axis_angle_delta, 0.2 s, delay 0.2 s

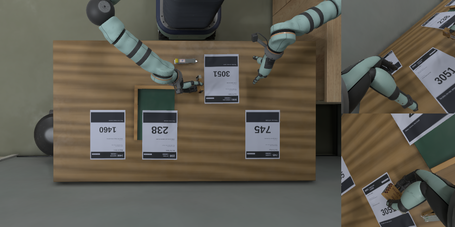R 606 -14 76, -3 95 -30, 34 -27 -90, 26, tips 13 19 104, 18 58 105, 3 58 105. L 550 198 127, 0 -17 -99, -100 0 0, 59, tips 13 11 103, 13 -85 105, 5 -36 63. Base. Camera 707 -149 1313, 1 2 -100, 0 100 2

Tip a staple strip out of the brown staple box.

right position: -0.1 0.6 -1.0; rotation: 0.86 0.37 -0.36 20.8; gripper: 1.2; thumb: 0.0 0.8 -0.1; index: 0.0 -0.4 -0.1; middle: 0.0 -0.4 -0.1
left position: 0.0 0.0 0.0; gripper: 5.9; thumb: 0.0 0.0 0.0; index: 0.0 -0.3 -0.1; middle: 0.1 0.0 0.0
base: 0.0 0.0 0.0
